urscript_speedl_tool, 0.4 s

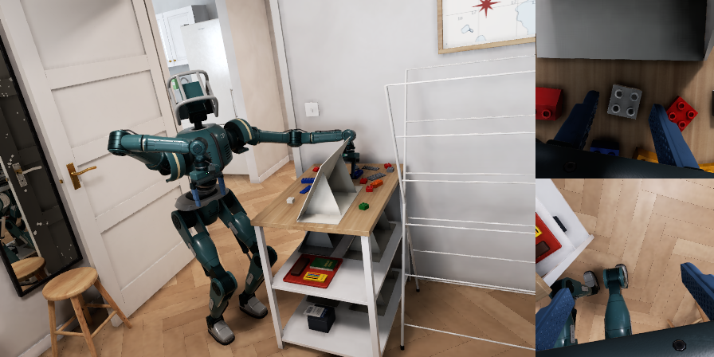R -316 533 1421, 0 100 0, -72 0 -69, 110. L 301 729 1955, -19 95 -24, -78 0 63, 52. Base. Camera 1531, -6 33 94, 99 17 0

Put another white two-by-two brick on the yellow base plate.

speedl(in_tool([0.000, 0.000, 0.000, 0.00, 0.00, 0.00]), a=5) # right
rq_move(0) # right
speedl(in_tool([-0.007, 0.001, 0.045, 0.02, 0.00, 0.01]), a=5) # left
rq_move(134) # left
set_base([0.000, 0.000, 0.000])
